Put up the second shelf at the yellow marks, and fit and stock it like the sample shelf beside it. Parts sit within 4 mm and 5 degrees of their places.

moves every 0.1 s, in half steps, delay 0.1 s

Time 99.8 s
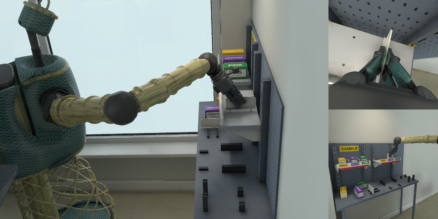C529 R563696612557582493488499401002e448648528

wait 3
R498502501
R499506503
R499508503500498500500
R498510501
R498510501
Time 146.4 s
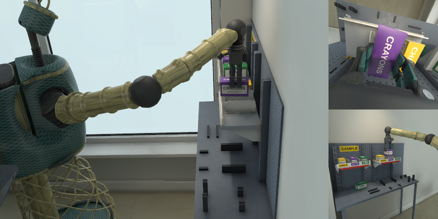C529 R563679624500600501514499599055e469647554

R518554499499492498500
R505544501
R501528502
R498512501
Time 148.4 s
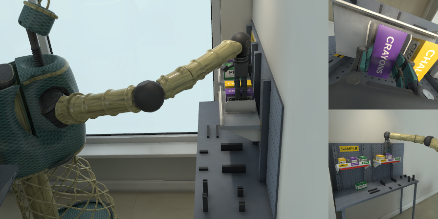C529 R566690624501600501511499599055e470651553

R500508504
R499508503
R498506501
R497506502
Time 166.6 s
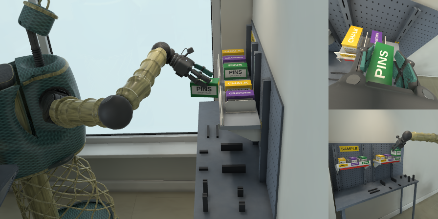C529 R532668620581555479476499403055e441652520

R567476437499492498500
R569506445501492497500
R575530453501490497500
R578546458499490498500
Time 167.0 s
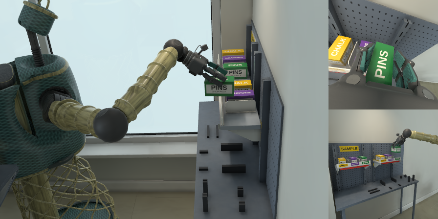C529 R547665607583554484481500402055e438660515

R574550460499490498500
R558552468499492498500
R539554479500494500500
R521554492
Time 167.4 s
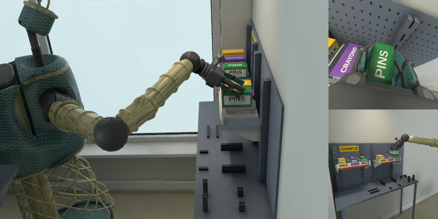C529 R562676598584554489488499401055e438665513

R507552500
R500538504
R498524504
R498510504
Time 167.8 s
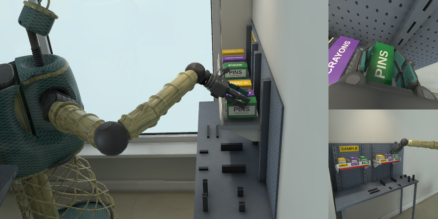C529 R564686598584554490488500401055e438668512

hold
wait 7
R497496502
hold
hold
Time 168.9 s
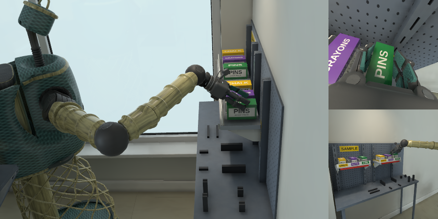C529 R564687598584554490488500401055e438668512

hold
R499500503
R499502503
R498504501499500498500
R498506501
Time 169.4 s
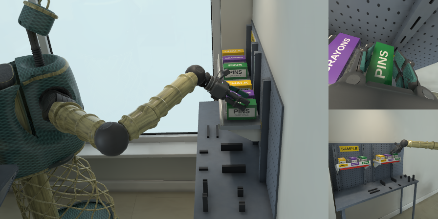C529 R564688598584554490488499401055e438668512

R498508501
R498506501
R498506501
R497506502
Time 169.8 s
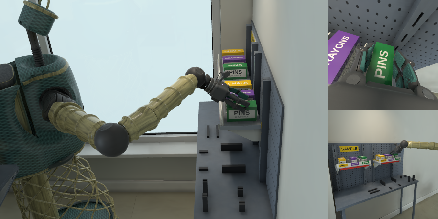C529 R564690598584553490488499401055e438669512

R497504502
R498498501
hold
hold
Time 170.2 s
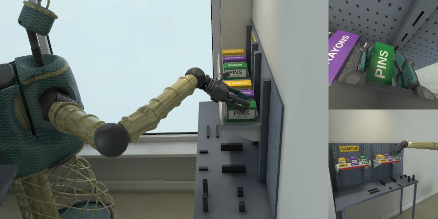C529 R564690598584553490488499401055e438669512

hold
hold
hold
R499498503500500500510
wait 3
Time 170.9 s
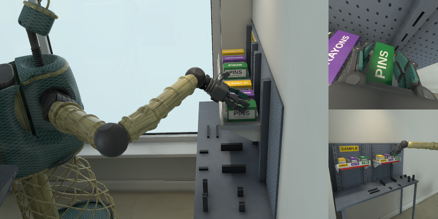C529 R564690598584553490488499401065e438669512

hold
R498498501
R498496501
R497490502
R492482502
R486470504
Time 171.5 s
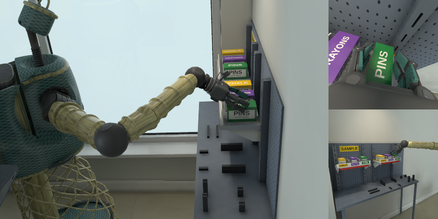C529 R563688598584553490488499401065e438668512

R485464502
R488468503
R492482502
R497492502
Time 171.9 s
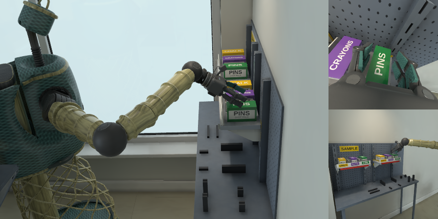C529 R561682598584553490488499401065e437668512

hold
R499498503
hold
R495496503500500500540
R488492507500500500540
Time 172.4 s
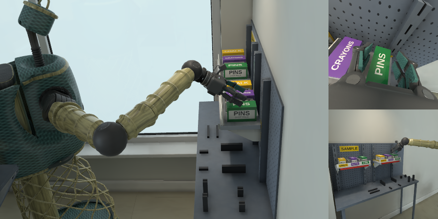C529 R561682599584553490488499401066e437667512

R473486514500500500540
R452476524500500500531
R435466532
R428460536
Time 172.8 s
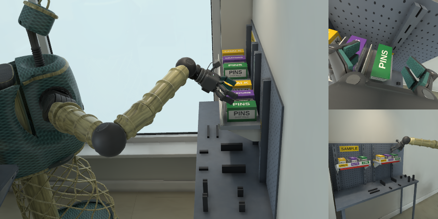C529 R551677603584553490489500401112e435667511

R428460539
R429462538
R435466532
R452476524
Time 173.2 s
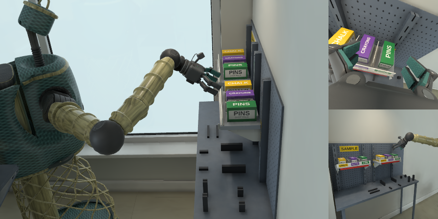C529 R536669610584553490488500401112e434664511

R470484516
hold
R498498504
hold
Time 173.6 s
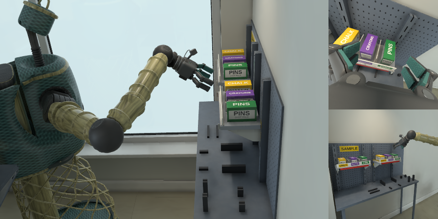C529 R533667612584553490488499401112e434663511

hold
hold
hold
hold
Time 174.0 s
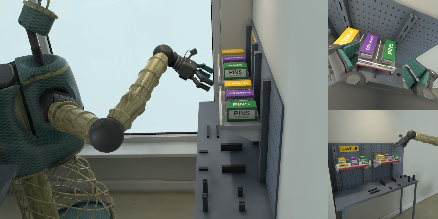C529 R533667612584553490488499401112e435663511

hold
hold
hold
hold
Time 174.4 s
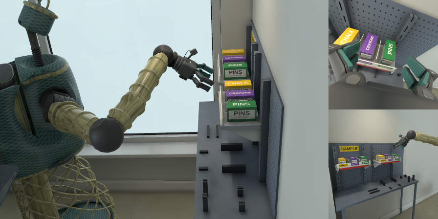C529 R533667612584553490488499401112e435663511

done
